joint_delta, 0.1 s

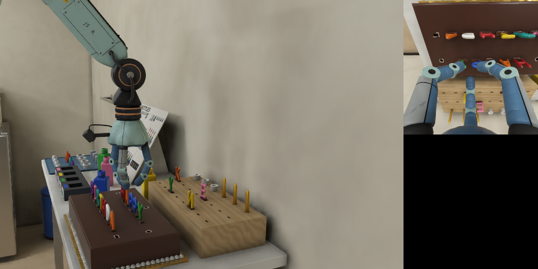R joints 7 15 120 1 41 -68, 398 -49 162, -1 1 -100, 51 86 0, 26, tips 0 -21 147, 18 10 146, -19 10 147. Torso joints 315. Base. Camera 175 -924 433, 42 89 -17, 91 -42 2

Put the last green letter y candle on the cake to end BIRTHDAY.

R453536430496533550501t500500500i500500500m500500500 B500500500
